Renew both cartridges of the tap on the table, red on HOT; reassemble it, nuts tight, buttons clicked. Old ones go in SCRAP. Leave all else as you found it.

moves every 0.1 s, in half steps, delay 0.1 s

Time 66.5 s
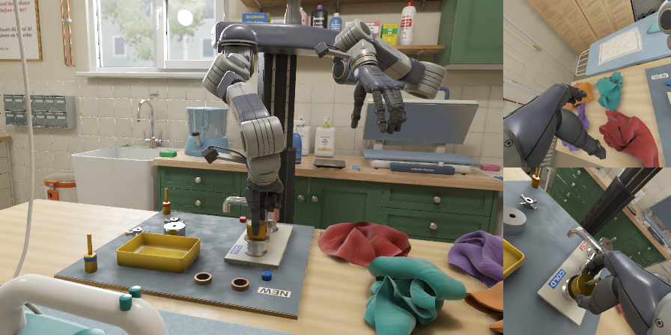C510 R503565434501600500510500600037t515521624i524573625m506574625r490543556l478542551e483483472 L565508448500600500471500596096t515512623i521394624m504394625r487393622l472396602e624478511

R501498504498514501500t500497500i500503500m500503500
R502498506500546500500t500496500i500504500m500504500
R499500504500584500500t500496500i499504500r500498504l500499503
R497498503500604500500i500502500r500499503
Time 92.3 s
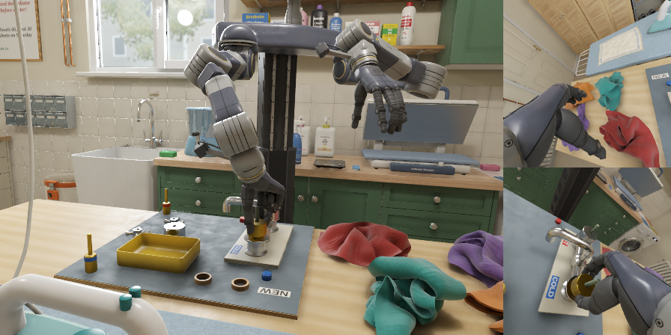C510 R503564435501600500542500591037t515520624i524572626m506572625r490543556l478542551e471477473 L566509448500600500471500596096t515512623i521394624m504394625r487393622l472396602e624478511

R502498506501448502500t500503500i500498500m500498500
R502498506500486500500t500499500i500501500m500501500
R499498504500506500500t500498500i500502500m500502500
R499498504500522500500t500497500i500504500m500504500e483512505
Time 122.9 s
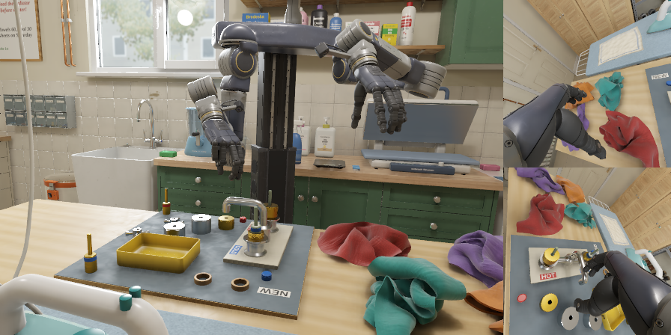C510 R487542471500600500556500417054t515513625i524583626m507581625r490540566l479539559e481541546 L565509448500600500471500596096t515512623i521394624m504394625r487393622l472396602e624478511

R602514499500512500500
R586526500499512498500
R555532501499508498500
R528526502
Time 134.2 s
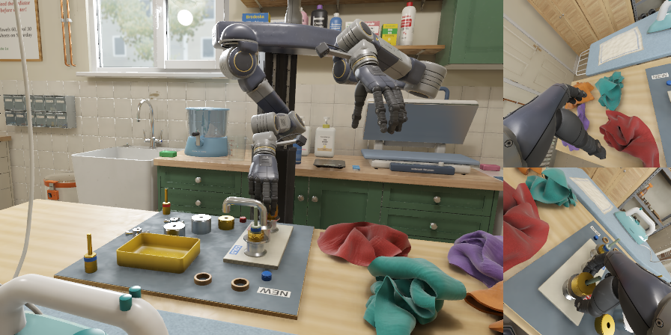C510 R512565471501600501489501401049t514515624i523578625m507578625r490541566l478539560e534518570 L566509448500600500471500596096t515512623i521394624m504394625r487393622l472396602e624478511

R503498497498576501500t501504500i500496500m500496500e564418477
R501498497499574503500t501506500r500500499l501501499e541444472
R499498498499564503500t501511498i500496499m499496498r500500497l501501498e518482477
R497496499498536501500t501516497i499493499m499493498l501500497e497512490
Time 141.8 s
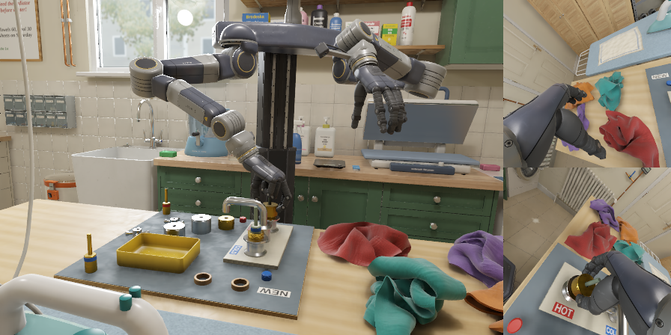C510 R512564470500600500597500476037t516521624i523573625m506574625r490542556l478541551e423481507 L566509448500600500471500596096t515512623i521394624m504394625r487393622l472396602e624478511

R500500500500416500500
R500500500500406500500
R502502499500402500500t498515497i499492499m500492498r500501499e557512434
R503500501500400500500
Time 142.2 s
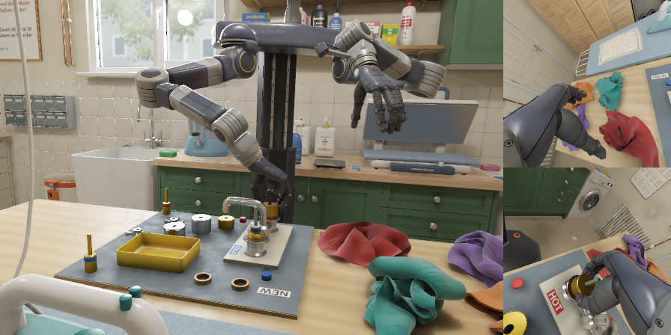C510 R512564470500600500592500538037t516522624i524574625m506574625r490542556l478541551e429489502 L565509448500600500471500596096t515512623i521394624m504394625r487393622l472396602e624478511

R503500501500400500500e575492426
R503500501500426500500
R503500501500466500500
hold
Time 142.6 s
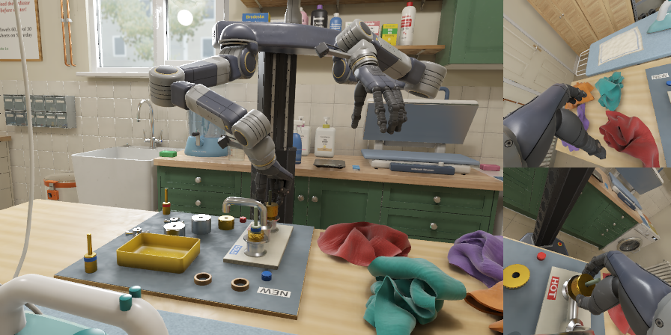C510 R512564470500600500554500584037t515521624i523573625m506574625r490543556l478541551e442488488 L565509447500600500471500596096t515512623i521394624m504394625r487393622l472396602e624478511

hold
Rt499515497i500493499
R503500501500502500500t500507499i500497500m500496499
R503500501500504500500t501500500i499500500m500501500
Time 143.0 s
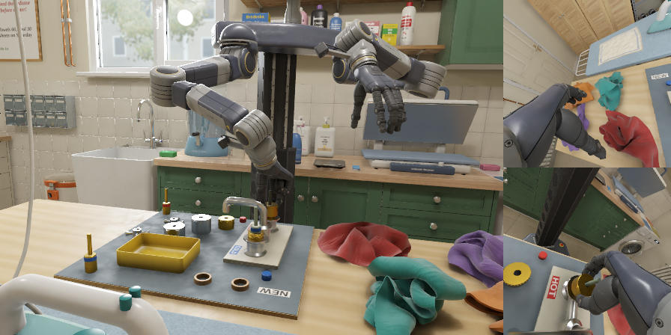C510 R512564470500600500553500585037t515521624i524573625m506574625r490543556l478541551e443488488 L565508448500600500471500596096t515512623i521394624m504394625r487393622l472396602e624478511

R503500501500508500500t500498500i499502500m500502500
R501500502500520500500t500497500i500503500m500503500
R501500504500554500500t500496500i500504500m500503500e460502534
R501500504500588500500t500497500m500503500
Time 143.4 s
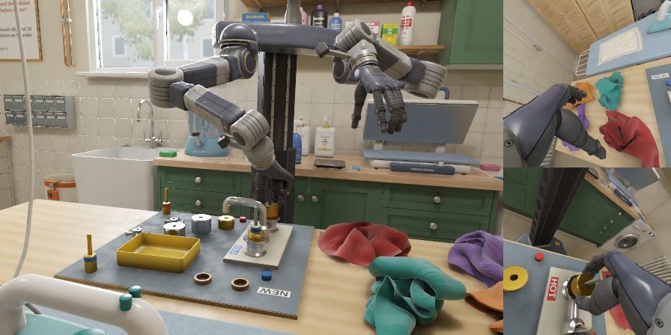C510 R512564470500600500564500577043t515518624i523576626m507577625r490543556l478541551e441489489 L566509447500600500471500596096t515512623i521394624m504394625r487393622l472396602e624478511

R497498503500606500500t500497500m500501500r500499502l500499501e431504574
R499496504499606498500r500498506l501498506
R501496504499592498500r500499505l500499504e456482552
R503498501500576500500r500499503l500499503
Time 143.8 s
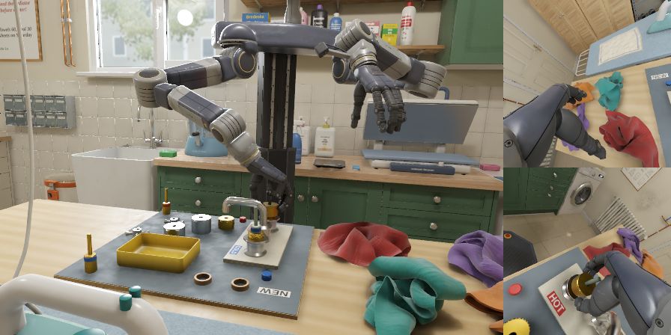C510 R512564470500600500599500511048t515515624i523579626m507579625r490541560l478540554e427489504 L565508448500600500471500596096t515512623i521394624m504394625r487393622l472396602e624478511

R503500501500568500500r500500502l500500502e483484520
R503500503500566500500r500500502e485520538
R504498505500564500500r500500502l501500502
R501498504500564500500r500500502
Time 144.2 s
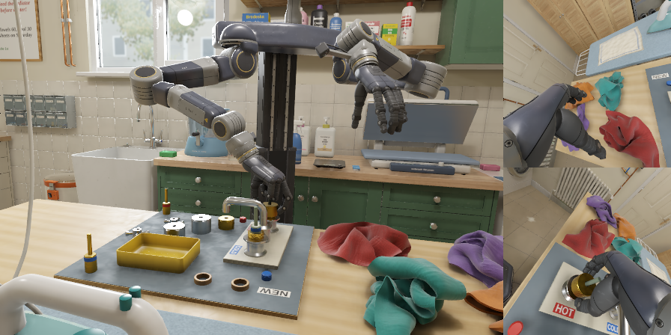C510 R512564470500600500592500461048t515515624i523579626m507579625r490541563l478540557e422487511 L566509447500600500471500596096t515512623i521394624m504394625r487393622l472396602e624478511

R499500503500570500500r500500502l501500502
R500500500498580501500r500500502
R502498499499590503500e569628579
R502498499501600502500r500499501l500500501
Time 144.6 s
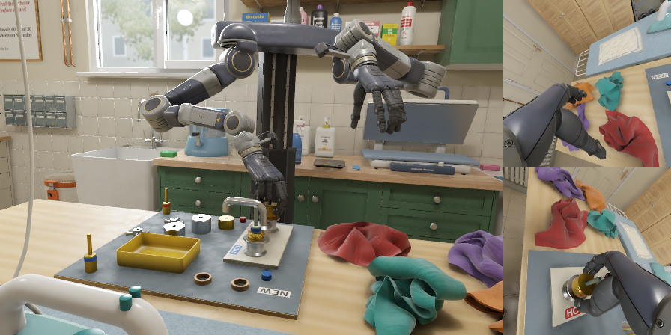C510 R512564471501600500557500418048t515515624i523579626m507579625r490541565l479539559e426508529 L565508448500600500471500596096t515512623i521394624m504394625r487393622l472396602e624478511

R500498500501606502500e611606538
R500500500499608503500
R500502500499604503500t500504500i500496500m500496500
R501502504501582502500e626554519
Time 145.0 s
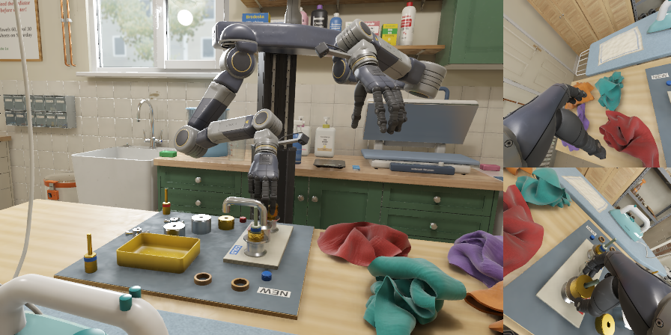C510 R512564470501600499481499402048t515515624i523579626m507578625r490540566l478539560e449531539 L565509448500600500471500596096t515512623i521394624m504394625r487393622l472396602e624478511

R500502506503556501500t500506500i500498500m500498500l500500499
R499502504501544502500t501511499i500497499m500497499r500500497l500500497
R497502505501542502500t502517497i500494499m500495498l501500497e641516568
R498504507501540502500r500500497e648502570
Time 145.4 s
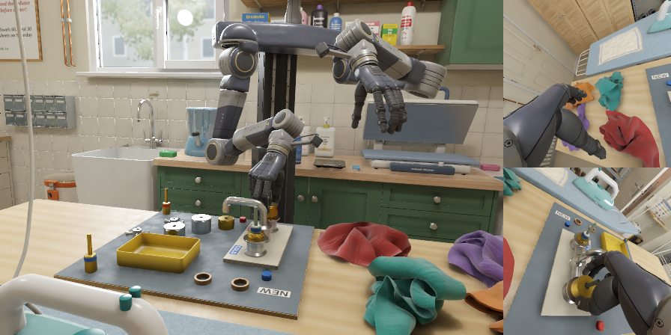C510 R512564470501600499441500419040t514519624i523574625m506574625r490540564l478539558e474540545 L566508448500600500471500596096t515512623i521394624m504394625r487393622l472396602e624478511

R499502503501526502500t502517497i500493499m499492499r500500497l501501498
R498500501i499492499l501501498
R498500501498498501500m500491498r500500497l500500498e489502493
R496500501498494501500r500500497l500500498e470504486
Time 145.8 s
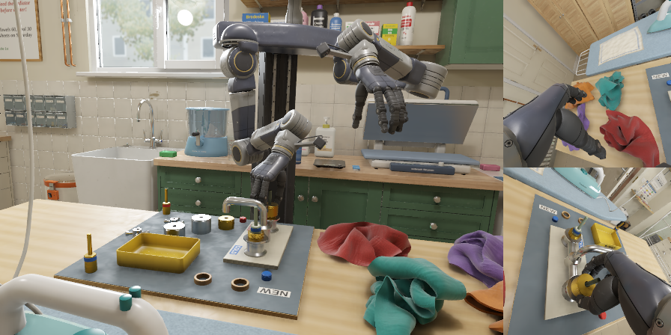C510 R512564470500600500429500429037t514521624i524573625m506573625r490540561l479540555e495540554 L566509448500600500471500596096t515512623i521394624m504394625r487393622l472396602e624478511

R498500501500476500500l500500498e423504468
R500500500500454500500
R498500501500444500500t501517496m500493498r500501498l500501498
R498500501500432500500e360468454
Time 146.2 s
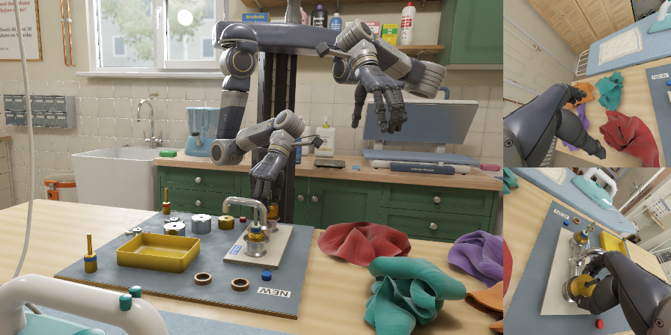C510 R512564470500600500443500418037t515520624i524572625m506572625r490540558l479540553e478540547 L566508448500600500471500596096t515512623i521394624m504394625r487393622l472396602e624478511

R498500501500414500500
R499500503500404500500m500494498r500501499l500501499e362434477
R499502503502402499500e381426483
R499502503502400499500
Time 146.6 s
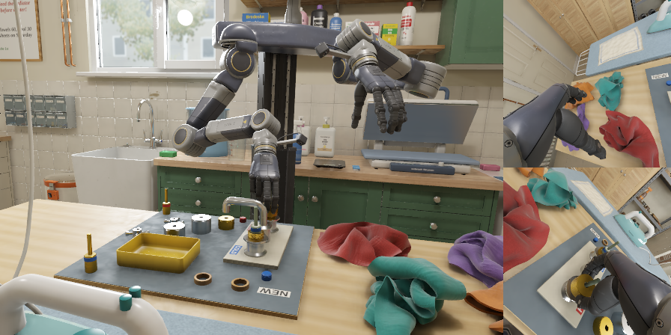C510 R512564470500600500509500400037t515520624i524572625m506572625r490541556l478542551e448530539 L566509448500600500471500596096t515512623i521394624m504394625r487393622l472396602e624478511

R499502504500398500500r499502499
R499502504499406498500
R499500503499418498500
R499500503500426500500
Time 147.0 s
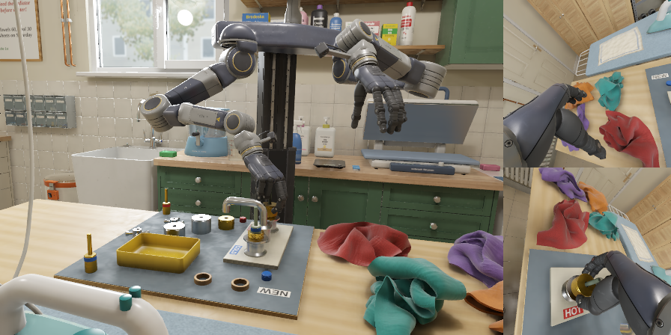C510 R512564470500600500572500430037t515521624i524573625m506573625r490543556l478542551e426508528 L565509447500600500471500596096t515512623i521394624m504394625r487393622l472396602e624478511

R501500502500432500500e490388409
R501500502500438500500
R498500501500438500500e513472460
R500500500500430500500e519530486
